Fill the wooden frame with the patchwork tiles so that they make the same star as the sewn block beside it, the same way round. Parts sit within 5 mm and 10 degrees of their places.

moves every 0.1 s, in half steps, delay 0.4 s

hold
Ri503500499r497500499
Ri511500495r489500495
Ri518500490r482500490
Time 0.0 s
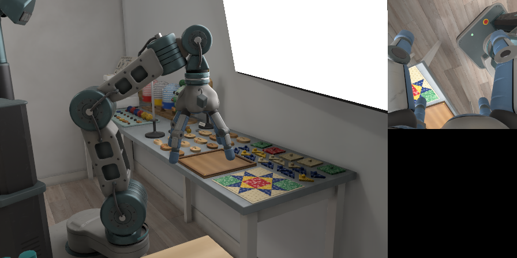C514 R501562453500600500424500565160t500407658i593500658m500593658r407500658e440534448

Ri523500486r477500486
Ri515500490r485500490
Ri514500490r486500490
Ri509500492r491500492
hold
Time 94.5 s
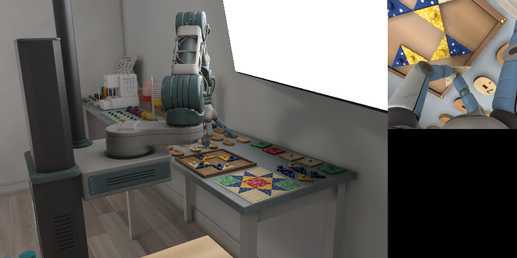C514 R508600587503600494460506592010t500487658i622500640m500516658r378500640e498486538

hold
R503512495502498500500
R505522493504496499500
R503524493504498499500
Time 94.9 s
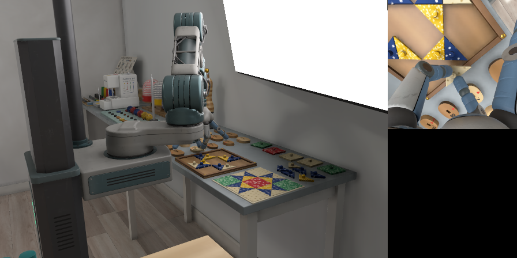C514 R506601587503600494452507587010t500487658i622500640m500516658r378500640e497487539

R502520498
R500514500
R500508500
R500504500
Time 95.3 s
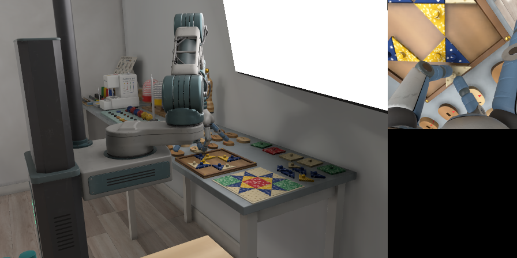C514 R507604587504600496451505587010t500487658i622500640m500516658r378500640e497488539

hold
hold
hold
Rt500501500m500499500
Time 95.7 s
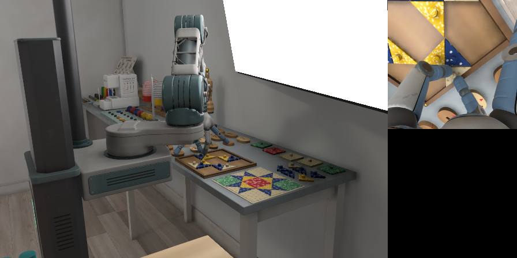C514 R507606586504600496451505587010t500487658i622500640m500516658r378500640e498489540

Rt500499500m500499500
Rt500498500m500502500
Rt500497500m500504500
hold
Rt500498500
hold
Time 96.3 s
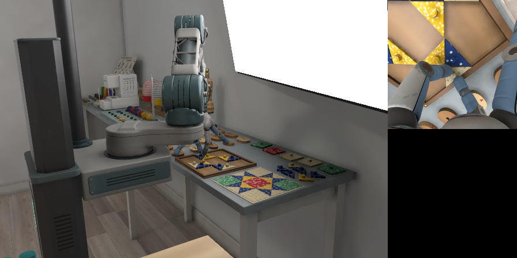C514 R507606586504600496451505587010t500486658i622500640m500516658r378500640e498489540

Rm500502500
R500494500
R500486500
R504474501t500499500i501500499m500499500r499500499
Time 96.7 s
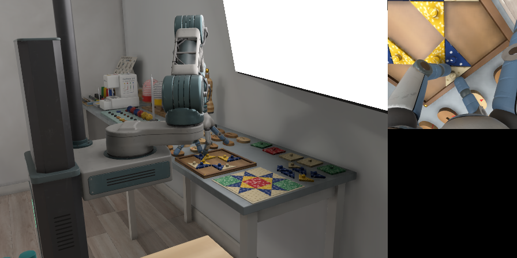C514 R507606586504600496451505587016t500483658i622500640m500519657r378500640e498489540

R511464502i502500498m500498500r498500498
R531464504504508501500
R558472507511526506500
R587484507518544509500i501500499
R606494512524560508500e556514465
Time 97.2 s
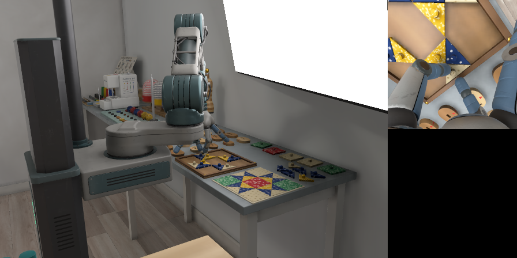C514 R507603587504600496451505587018t500483658i622500640m500520657r378500640e498486538

R617500514527568505500
R618500511529568502500
R617500514531568500500
R617500514532570496500
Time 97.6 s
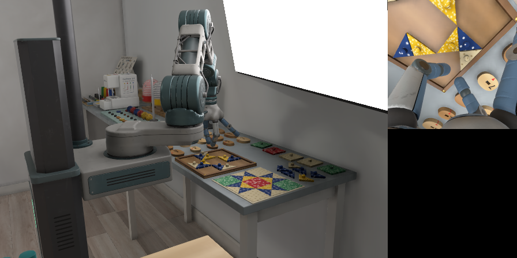C514 R524598589500600508478493597017t500482658i624500638m500518657r377500639e507486531

R617500514531570490500
R615502514528568486500
R609502515525568483500
R603502516522566479500
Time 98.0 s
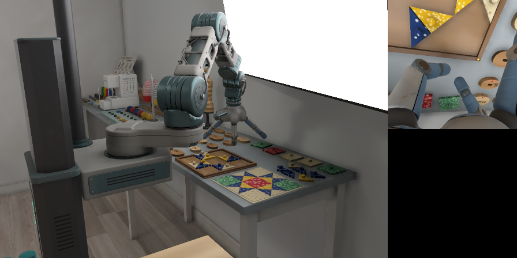C514 R546598592506597525521474594017t500482658i624500638m500518657r377500639e516489526

R584500514519558480500
R563500512515546481500
R540500506508530486500
R515500505
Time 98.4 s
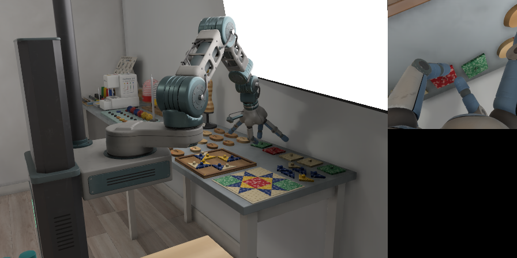C514 R571598595530589534560455566017t500482658i624500638m500518657r377500639e520493529

hold
R498500500502500498500
hold
R498500500500500500500
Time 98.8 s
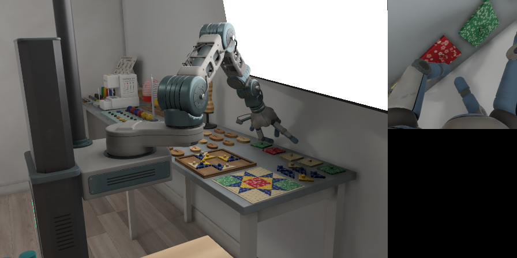C514 R584598597549582530570443543017t500482658i624500638m500518657r377500639e520496534

R509510506
R527528515e519534515
R530538517
R518528507
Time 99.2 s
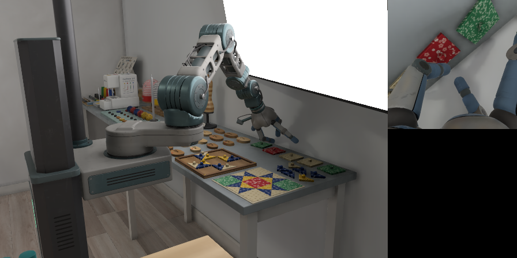C514 R583598597549582530570442542017t500482658i624500638m500518657r377500639e520496534

R498512498
R482504491
R464502485
R440502477
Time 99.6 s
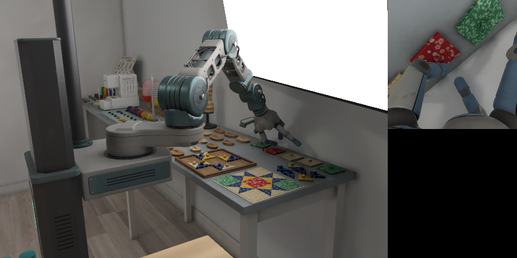C514 R588603599549582530570443543017t500482658i624500638m500518657r377500639e523503538

R425500472t500498500
R420500469
R429502473
R447502480t500498501
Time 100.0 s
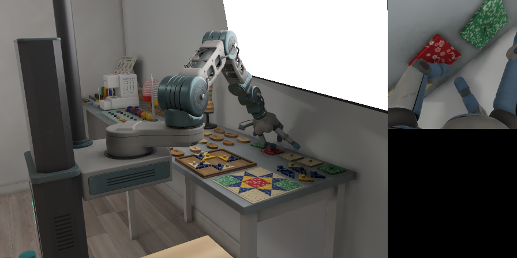C514 R583604597549582530570442542016t500483657i624500638m500518657r377500639e519500536

R469496488
R489488496
R500484498495500505500
R500484500492502514500t500501500
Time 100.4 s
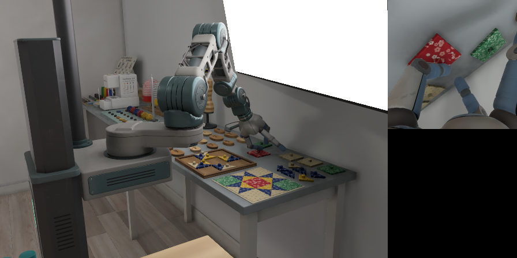C514 R567604591549582530570442542016t500483657i624500638m500518657r377500639e512494534

R494488499486502523500
R487490494480504532500
R480492492476504541500
R477496488474504546500
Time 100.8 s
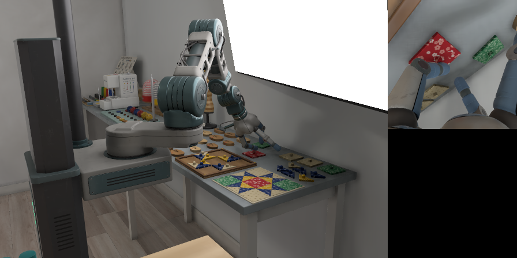C514 R565601590546584528572446543018t500481658i624500638m500518657r377500639e511492532

R480498490476504543500
R484500491480504534500
R489500494488502523500
hold
